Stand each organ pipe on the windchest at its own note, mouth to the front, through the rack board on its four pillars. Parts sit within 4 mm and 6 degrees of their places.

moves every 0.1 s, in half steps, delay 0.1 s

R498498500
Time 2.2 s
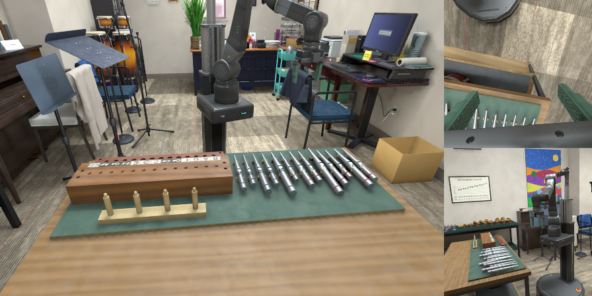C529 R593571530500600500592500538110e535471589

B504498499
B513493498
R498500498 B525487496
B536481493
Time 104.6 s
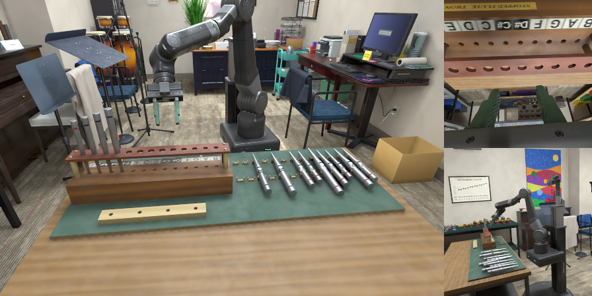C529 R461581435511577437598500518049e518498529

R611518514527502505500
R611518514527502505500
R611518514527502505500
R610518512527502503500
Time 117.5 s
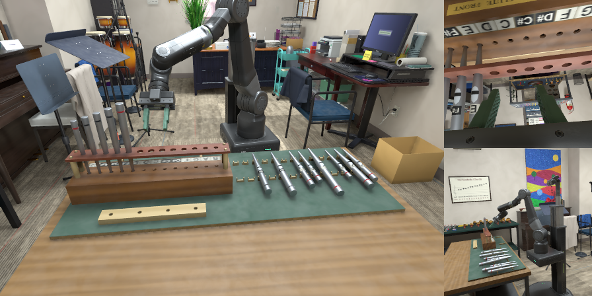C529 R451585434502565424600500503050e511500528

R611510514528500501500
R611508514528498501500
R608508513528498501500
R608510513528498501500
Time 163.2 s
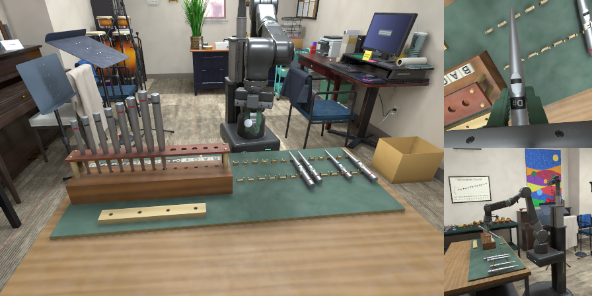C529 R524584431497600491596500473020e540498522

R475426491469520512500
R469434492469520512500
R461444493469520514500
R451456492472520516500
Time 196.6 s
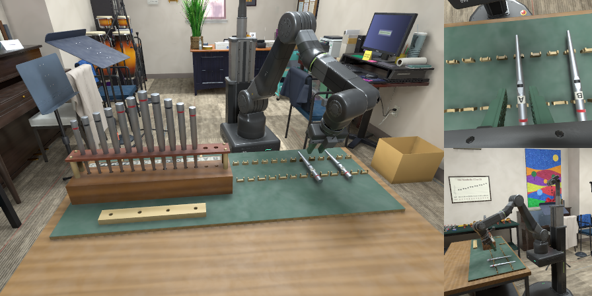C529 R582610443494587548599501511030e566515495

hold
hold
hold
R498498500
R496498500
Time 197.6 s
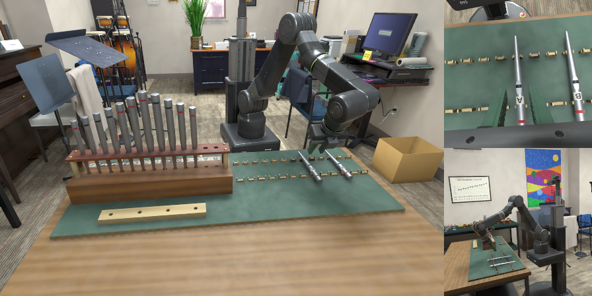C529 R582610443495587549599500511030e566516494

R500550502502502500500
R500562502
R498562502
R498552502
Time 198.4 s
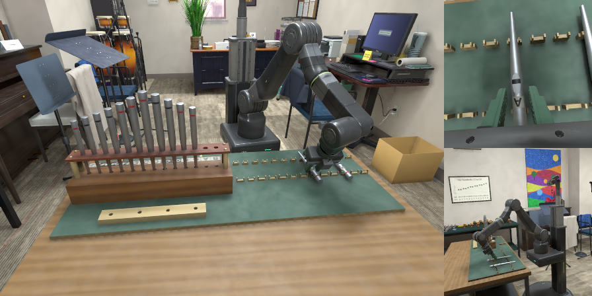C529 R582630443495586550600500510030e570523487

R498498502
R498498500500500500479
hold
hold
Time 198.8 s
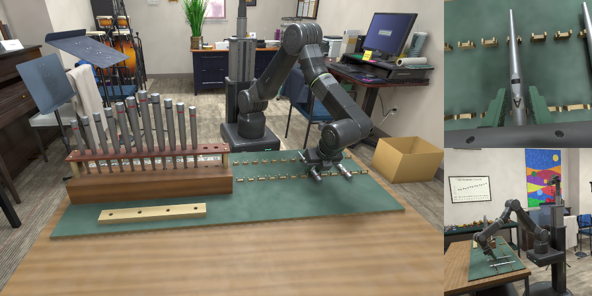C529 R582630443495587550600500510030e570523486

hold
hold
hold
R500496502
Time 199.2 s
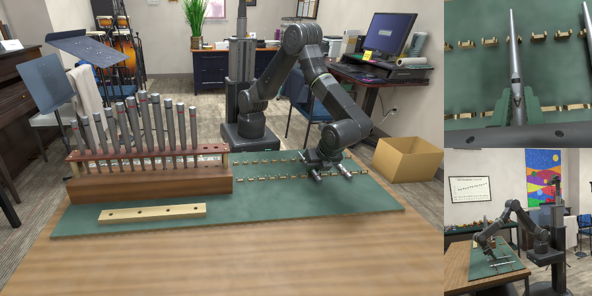C529 R582630443495586550600500510016e570523486

R498482502
R496464500498500500500
R486450498492500499500
R471444498484500498500
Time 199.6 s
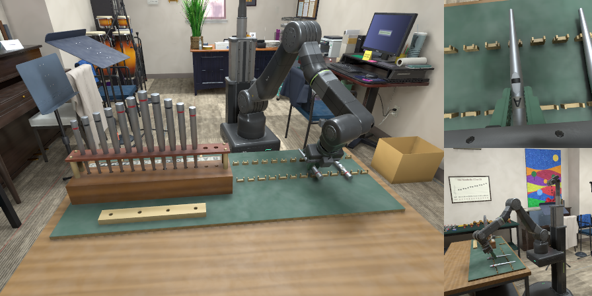C529 R582626442495587549600500510016e569522488

R453442494475502497500
R440442489468504498500
R434442486462504499500
R432440486460502499500
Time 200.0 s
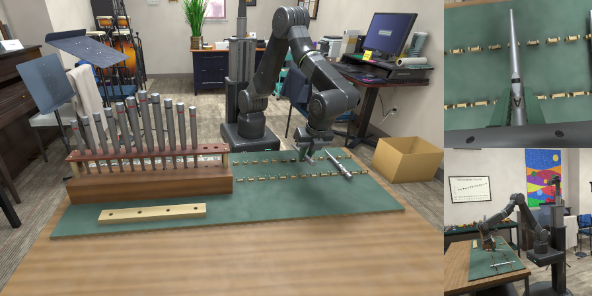C529 R571614440498595531600500508016e561511499

R430438487461502497500
R430438487461504497500
R430438487462504499500
R432436488460504499500
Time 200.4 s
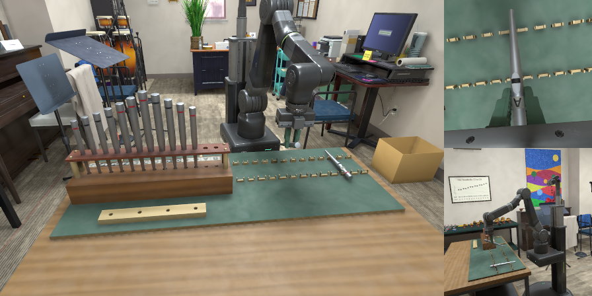C529 R556601437500600502600499506016e551501516

R432436486460504499500
R430434487460502499500
R430434487462502499500
R432434488462504499500
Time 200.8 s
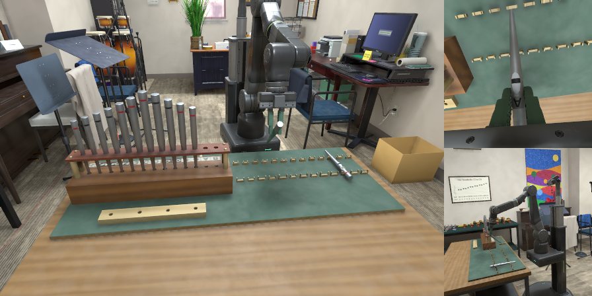C529 R542587434502596473600499504016e543495533

R432434488462504501500
R430434487460504501500
R428436487460504501500
R428438489460504501500
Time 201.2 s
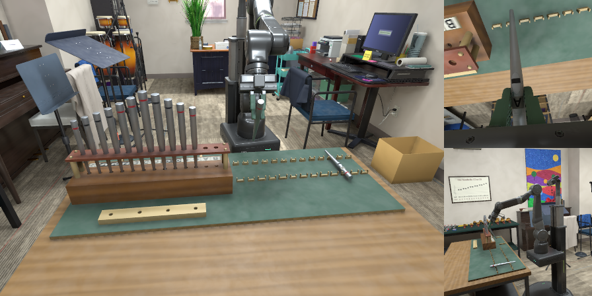C529 R527573431501585447600499501016e539493547

R426446489462504501500
R422458488462504501500
R418472488462504501500
R414482491462504501500
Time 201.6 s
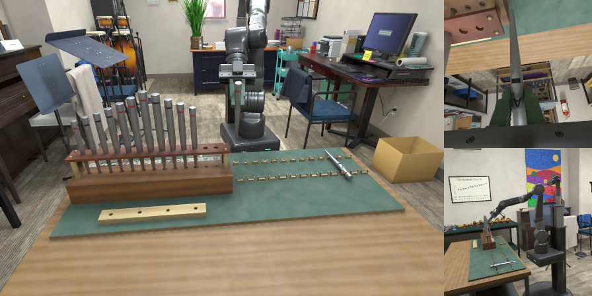C529 R510563428500566425600500499016e539493555

R416494492470502502500
R422502492482502502500
R439508494492502501500
R457510495
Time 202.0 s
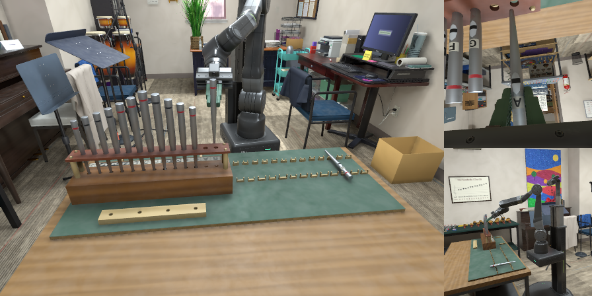C529 R493562426497551414600500497016e537493552

R478504499
hold
hold
hold
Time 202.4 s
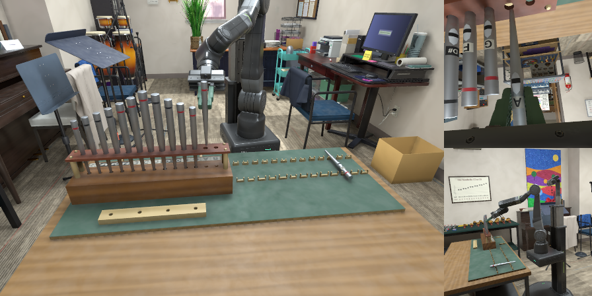C529 R489563426497550414600500497016e536493548

hold
hold
R502500502
R504500501
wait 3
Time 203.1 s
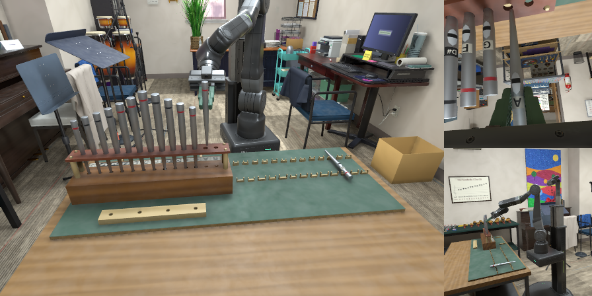C529 R489563426497551414600500497016e536493548

R496508499498498500500
R492520499
R494536499498498500500
R500546500
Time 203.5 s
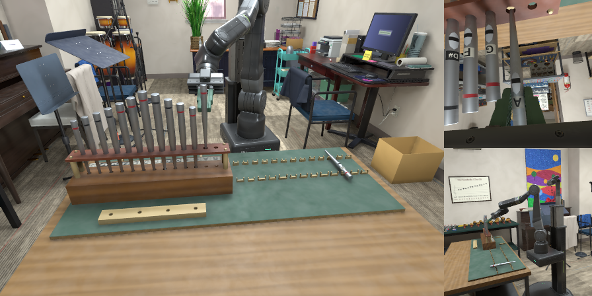C529 R488566426498550413600500498016e535493547

R500550500
R500548502
R502544502
R502538502
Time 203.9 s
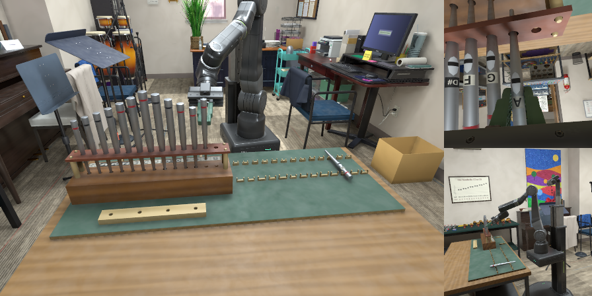C529 R488577426498549413600500498016e532494542

R500530502
R500522502
R502518502
R502516500
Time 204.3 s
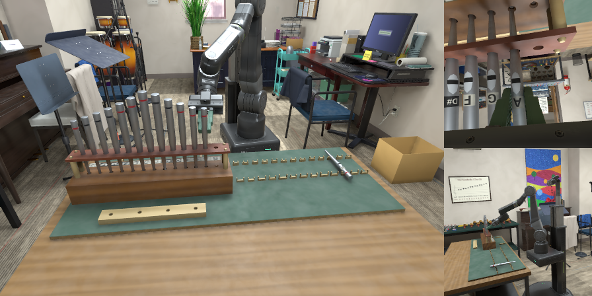C529 R488583426498549413600500498016e530494538

hold
hold
hold
R502502502500500500510
R502502502500500500505
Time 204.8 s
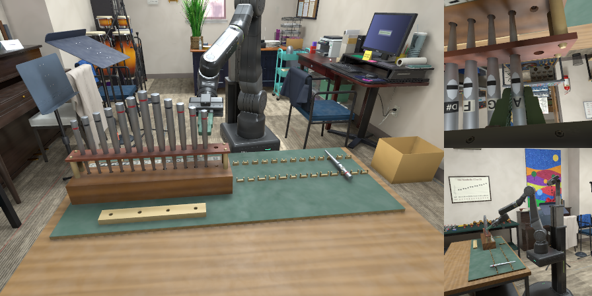C529 R488585426498549413600500498016e529495537

hold
hold
hold
hold
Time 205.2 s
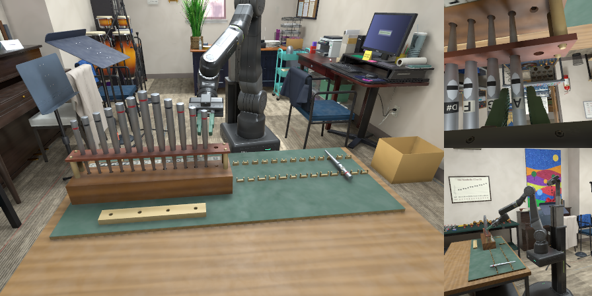C529 R488585426498549413600500498026e529495537

hold
hold
R501496508
R501494524
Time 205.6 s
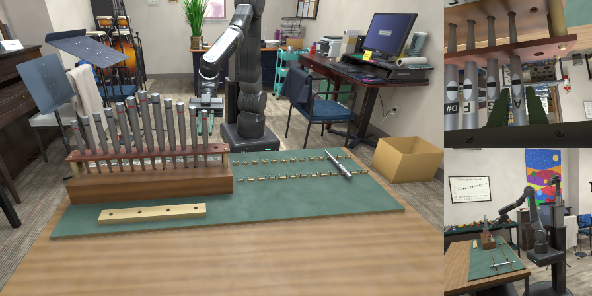C529 R488585426498549413600500498021e529495537

R503492542
R507490556502500500500
R517494552506500499500
R531502536512498501500
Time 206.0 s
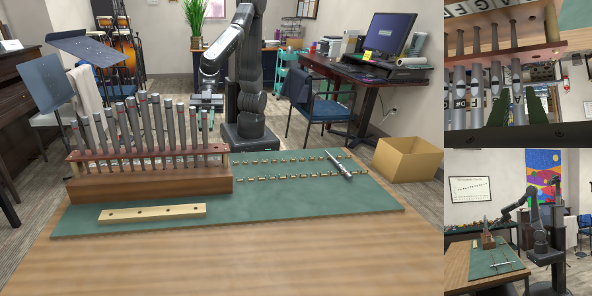C529 R488584433498550413600500498021e532494543

R551512520522498499529
R568516512530498500500
R578518510534498500500
R584520512536498500500
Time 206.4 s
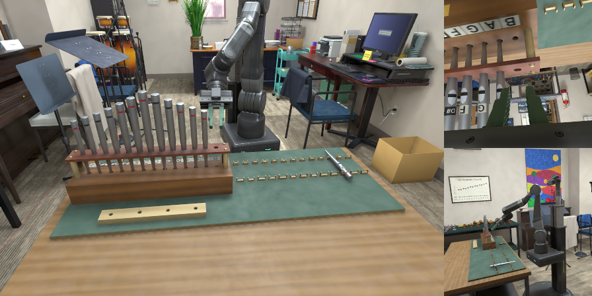C529 R498586439500562422600500500026e537493550

R586520511536498500500
R586520511536498502500
R588522509536498502500
R590522507536498500500
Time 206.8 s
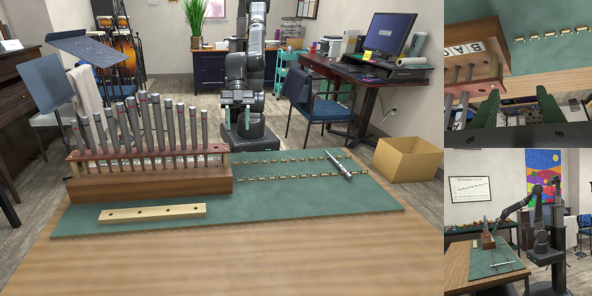C529 R516590441501581441600500501050e538493551

R592524507536498500500
R593524505538498499500
R595524504538496499478
R595524504538496499500
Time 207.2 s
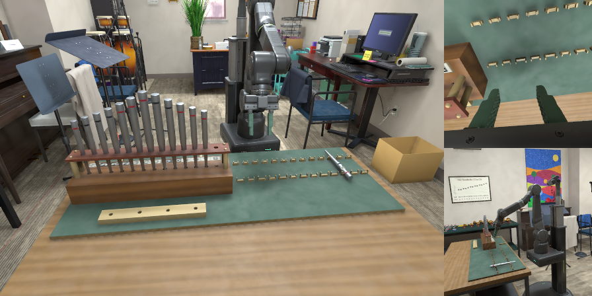C529 R536595443501594465600500503050e541493543

R595522504536498500500
R595522504536498500500
R596522506538496499500
R596522506538496499500
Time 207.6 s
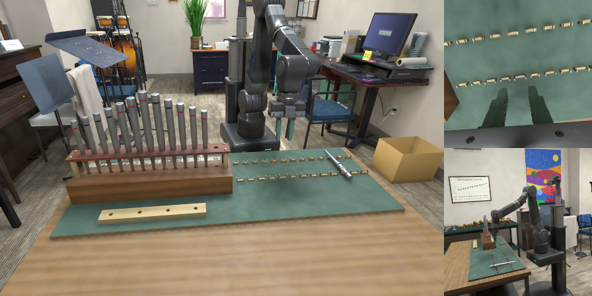C529 R556600444500600491600501505028e547496529

R595520504538498501500
R595520504538498501500
R595520504538498499500
R593518505538498499500
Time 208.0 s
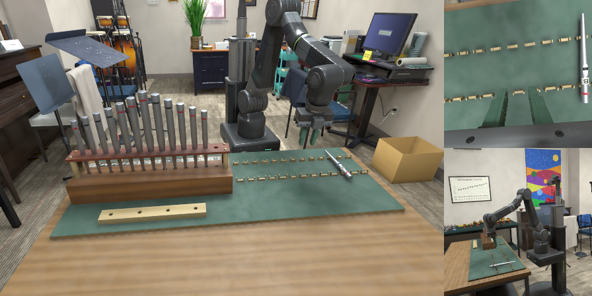C529 R576604445498598519600501507028e558503513

R593516505536498502500
R593516505536496502500
R585514506534498500500
R573512505530498500500
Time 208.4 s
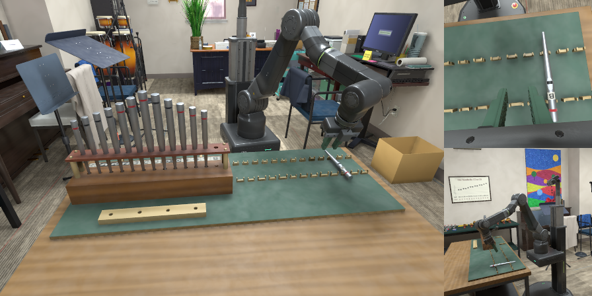C529 R597608445495590544600501509028e572515499

R555508505522498501500
R537506503516500500500
R520502502510500499500
hold
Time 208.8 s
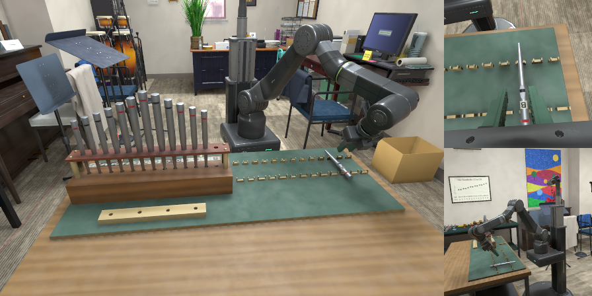C529 R609610446494580559599500510028e581525490

hold
hold
hold
hold
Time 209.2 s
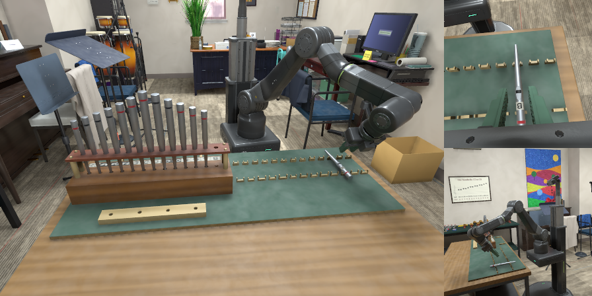C529 R610610446494579561599500510028e581526489

R496498500
hold
hold
hold
R498514502
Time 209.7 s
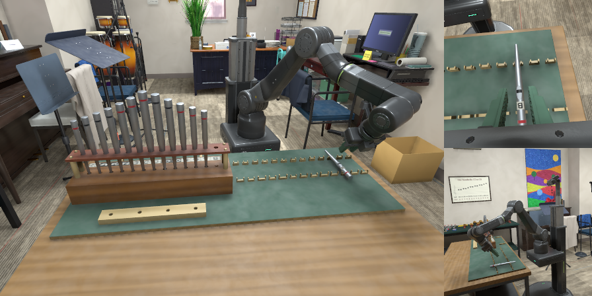C529 R610610446494579561599500510028e581526489

R498530502
R500550502
R500562502
R498560502500500502500
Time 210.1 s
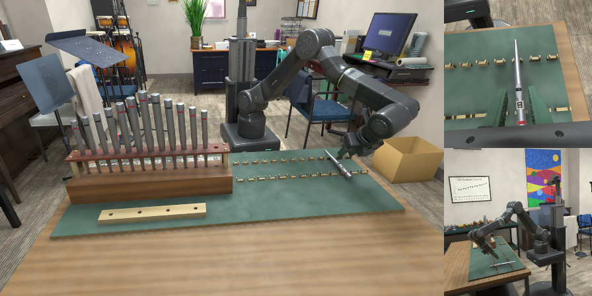C529 R610616446494579561599500510028e582528488

R498550502
R498540502
R498532502
R498516502
